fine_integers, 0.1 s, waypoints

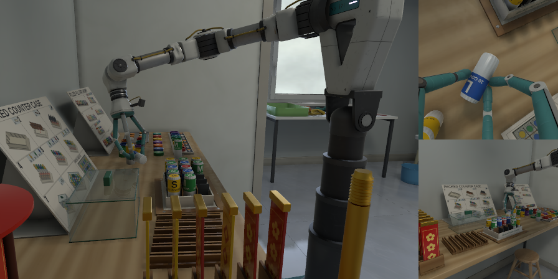R 621 -305 62, -17 35 -92, 87 50 3, 23, tips 0 -38 201, 8 3 199, -7 3 199. Base. Camera 618 742 349, -25 -95 -21, -97 25 2
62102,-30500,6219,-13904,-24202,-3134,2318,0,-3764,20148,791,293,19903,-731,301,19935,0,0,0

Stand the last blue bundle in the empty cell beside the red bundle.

61471,-30545,7619,-13761,-26095,-3315,880,0,-3023,20047,757,-103,19882,-675,-250,19812,0,-29,1
